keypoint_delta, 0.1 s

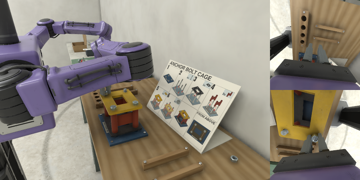R -146 372 765, 0 100 0, -72 0 -69, 23. L -172 326 1017, 0 100 0, 93 0 37, 20. Base. Camera 538, 0 43 90, 100 1 0

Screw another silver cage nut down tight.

R499500499483500484517500517 L500500500 B500500500
